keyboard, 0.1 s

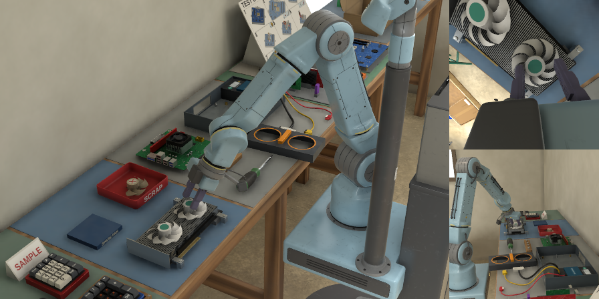R -92 949 1304, -45 88 -18, -37 0 93, 44. Camera 1017, -1 52 85, 100 2 0

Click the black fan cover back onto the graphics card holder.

> d2 r8 w3 e1
